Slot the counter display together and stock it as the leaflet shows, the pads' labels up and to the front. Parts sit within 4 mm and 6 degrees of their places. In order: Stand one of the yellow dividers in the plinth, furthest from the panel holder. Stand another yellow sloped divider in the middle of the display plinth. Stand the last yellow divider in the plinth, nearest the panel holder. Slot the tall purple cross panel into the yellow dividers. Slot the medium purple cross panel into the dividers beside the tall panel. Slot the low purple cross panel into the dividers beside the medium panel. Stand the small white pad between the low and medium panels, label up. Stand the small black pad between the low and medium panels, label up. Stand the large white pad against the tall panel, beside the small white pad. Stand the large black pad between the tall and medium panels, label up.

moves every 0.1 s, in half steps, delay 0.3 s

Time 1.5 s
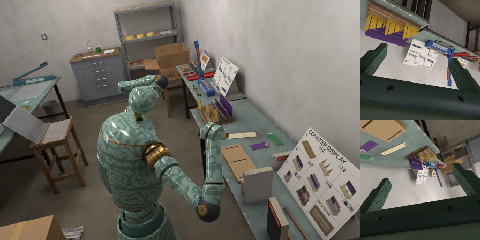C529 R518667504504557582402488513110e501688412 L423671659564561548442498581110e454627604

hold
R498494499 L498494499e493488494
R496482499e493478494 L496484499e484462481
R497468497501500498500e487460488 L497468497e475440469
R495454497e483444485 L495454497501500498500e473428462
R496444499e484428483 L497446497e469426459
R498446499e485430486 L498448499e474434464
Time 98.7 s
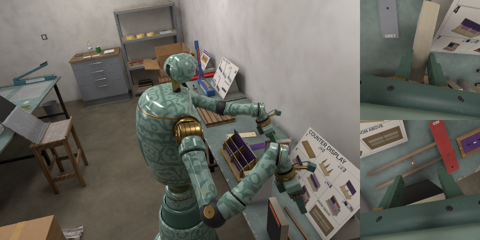C529 R582688405533592479496479402060e505673394 L595694521539592492493494400026e540670584

L416418512511552498500
L419428512515556496500
L424446508515556496500e507456522
L431458505515556496500e505470513
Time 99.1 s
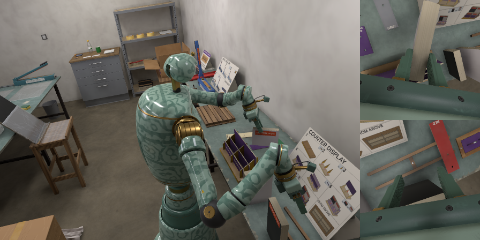C529 R582688405533592479496479402060e505673394 L580677523536592483466496406026e542663592

L440472499511558498500
L446488497509558501500
L451506493504558505500e495514507
L458522490500558507500e489536502
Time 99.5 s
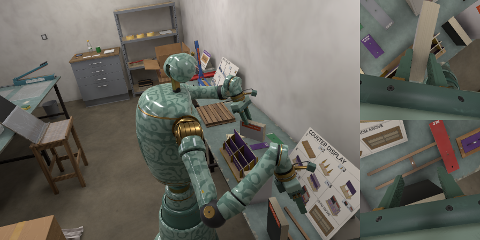C529 R582688405533592479496479402060e505673394 L565666524531593479432507427026e544653598

L465550490499554509500e480570494
L470578491499548509500e469594486
L480594494501532506500e461594493
L489592495501516503500e461578500
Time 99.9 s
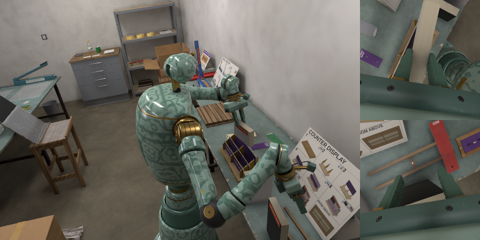C529 R582687405533592479496479402060e505673394 L556669523516594471408504462026e543656599

L494568498
L497544501
L499518502
hold
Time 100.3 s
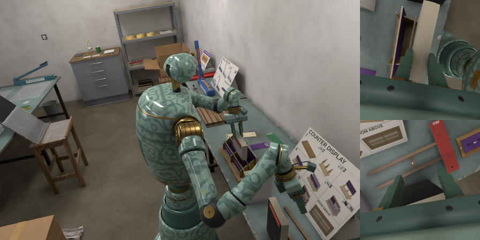C529 R582688405533592479496479402060e505673394 L552688521506595470402500481026e536674597

hold
hold
hold
L500498500
hold
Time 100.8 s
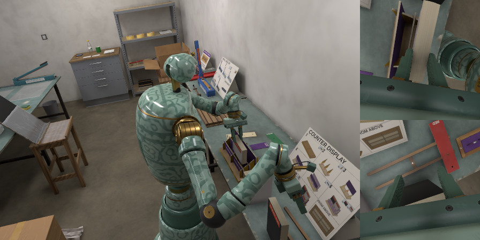C529 R582688405533592479496479402060e505673394 L552692521506595470402500481026e533679597

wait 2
L502502501
L505504503497502501500
L505508503
L503510502
L502510501
L500508500
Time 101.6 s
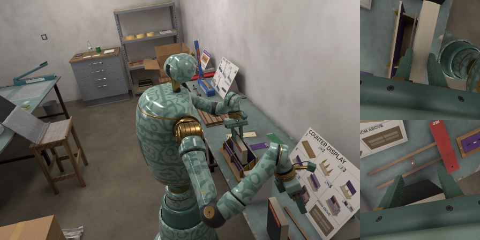C529 R582688405533592479496479402060e505673394 L553693522506595469402500482026e533680597

L500508500
L498508499
L499506497
L500504493
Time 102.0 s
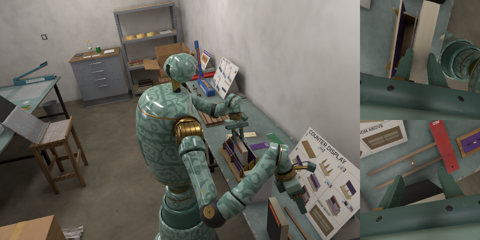C529 R582688405533592479496479402060e505673394 L553695522505595469402500482026e531682597

L501504496497500501500
L501504503494498498500
L502504508491498499500
L502504508491500499500e474528502
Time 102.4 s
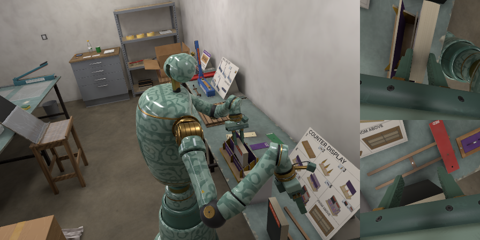C529 R582687405533592479496479402060e505673394 L554697521506595469402500482026e530684596

L503506507493500500500
L502506504
L504506505
L502506504501500498500
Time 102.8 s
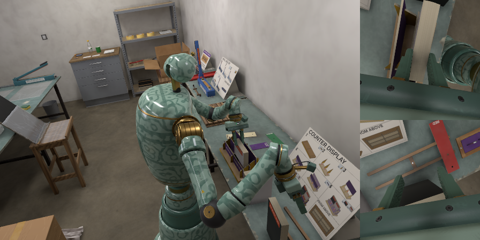C529 R582687405533592479496479402060e505673394 L554699522506593463402499482026e525689596

L501508503
L501510503499500497500
L501510503
L501508503497500498500
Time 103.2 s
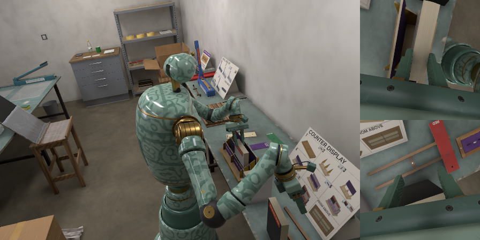C529 R582687405533592479496479402060e505673394 L555700523506593463402499482026e524690597

L498508503494500498500
L498508503494500498500
L498510503497500498500
L496510502
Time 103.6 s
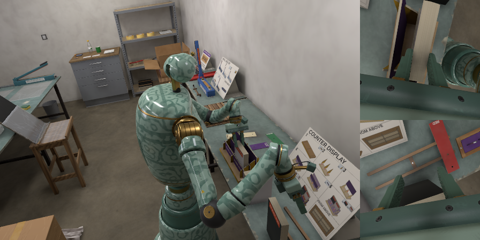C529 R582687405533592479496479402060e505673394 L554702523506592461402499482026e522692597

L497510501
L498508499
L498508499
L498510499e486512493
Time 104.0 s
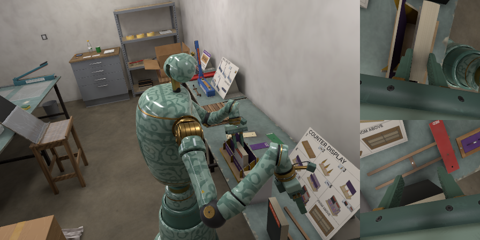C529 R582688405533592479496479402060e505673394 L554705524507591460402500482026e518696597

L499510502
L499510502
L500510500
L498510499
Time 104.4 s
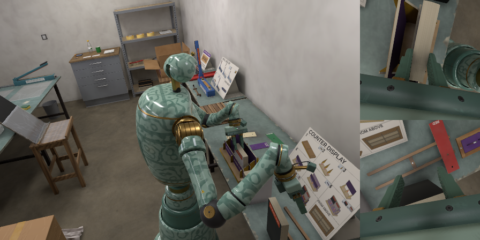C529 R582687405533592479496479402060e505673394 L554707524507591460402500482026e516697596

L498510499
L499510502
L499510502
L499510502
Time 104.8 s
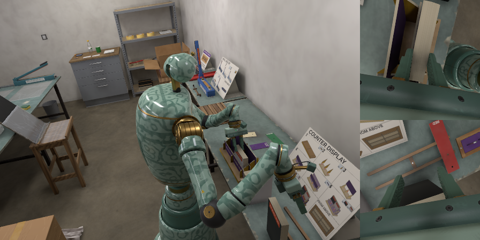C529 R582688405533592479496479402060e505673394 L554710524507591460402500482026e513699595

L500510500
L500510500
L498510499
L499510502
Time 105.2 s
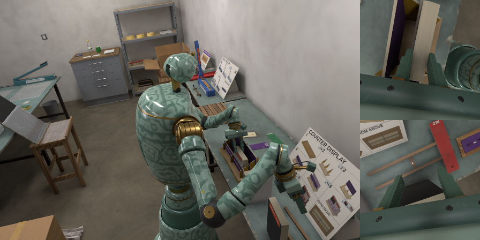C529 R582687405533592479496479402060e505673394 L554713524507591460402500482026e512701594

L499508502
L500510500e487510491
Le488510492
hold
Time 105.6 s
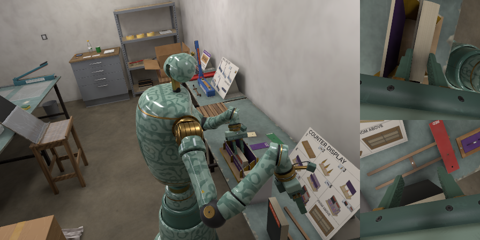C529 R582687405533592479496479402060e505673394 L554715524507591460402500482026e510702594

L500498500
hold
hold
hold
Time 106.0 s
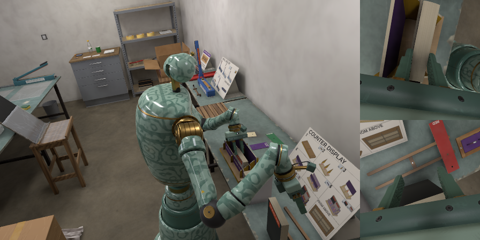C529 R582688405533592479496479402060e505673394 L554715524507591459402500482026e509703593

hold
hold
L499500502500500500514
hold
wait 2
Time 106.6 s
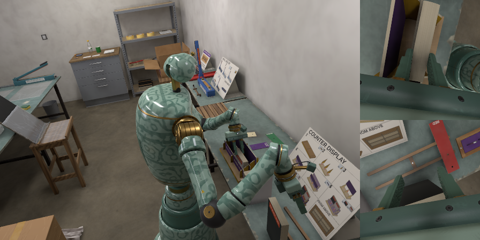C529 R582687405533592479496479402060e505673394 L554715524507591459402500482026e509703593

L500492500
L498478499
L498462503500492500504
L500444510500480500500
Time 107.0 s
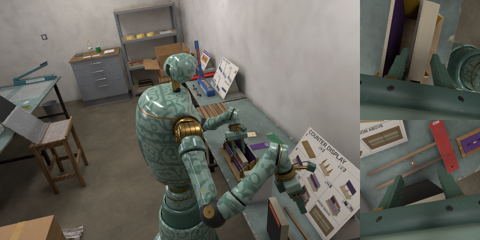C529 R582687405533592479496479402060e505673394 L554715524507591459402500482040e509703593

L502438518499466502507
L503444524499454502500e532466532
L502454528500446500506e524468532
L505464528500444500500e526468530
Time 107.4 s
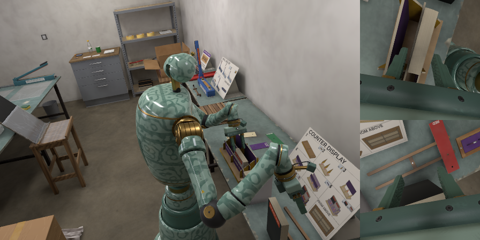C529 R582687405533592479496479402060e505673394 L554706525511591460404500473051e514699596

L508474527499442502500e525466527
L511486527499442502500e523468523
L509492526500444500500e519470518
L508498523500448500500e519472515
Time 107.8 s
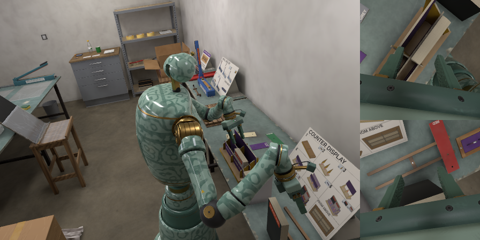C529 R582688405533592479496479402060e505673395 L555697531526591467422500438057e520691603

L509500518500458500500e516476511
L506500512499472502500e513484506
L504500508500484500500
hold
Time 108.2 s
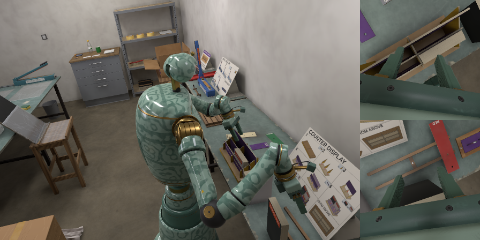C529 R582688405533592479496479402060e505673394 L557696536538591481453500412057e525684608

hold
L497498501
hold
hold
